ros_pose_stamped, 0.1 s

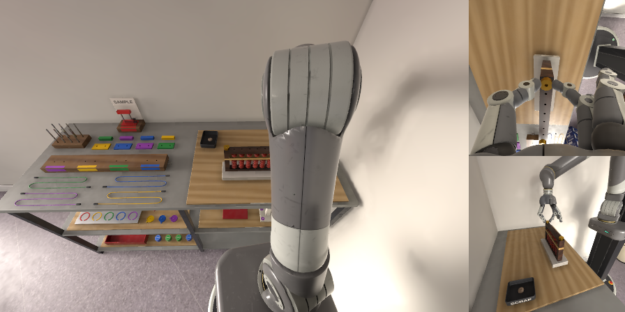R 529 -142 214, 0 0 -100, -99 13 0, 19, tips 0 -23 176, 30 104 173, 0 19 178, -30 94 176. Base. Camera 17 145 774, 65 -10 -76, -15 -99 0
pose: {position: {x: 0.5288, y: -0.1419, z: 0.2140}, orientation: {x: 0.660, y: -0.751, z: -0.001, w: 0.001}}
gripper: {position: 0.0195}
thumb: {thumb_x: 0.0000, thumb_y: -0.0233, thumb_z: 0.1756}
index: {index_x: 0.0303, index_y: 0.1040, index_z: 0.1729}
middle: {middle_x: 0.0000, middle_y: 0.0194, middle_z: 0.1776}
ring: {ring_x: -0.0303, ring_y: 0.0942, ring_z: 0.1759}
base: {forward: 0.0000, left: 0.0000, turn_left: 0.000}

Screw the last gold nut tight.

pose: {position: {x: 0.5283, y: -0.1430, z: 0.2150}, orientation: {x: 0.557, y: -0.830, z: -0.002, w: 0.000}}
gripper: {position: 0.0223}
thumb: {thumb_x: 0.0000, thumb_y: -0.0259, thumb_z: 0.1756}
index: {index_x: 0.0303, index_y: 0.1060, index_z: 0.1720}
middle: {middle_x: 0.0000, middle_y: 0.0211, middle_z: 0.1776}
ring: {ring_x: -0.0303, ring_y: 0.0943, ring_z: 0.1758}
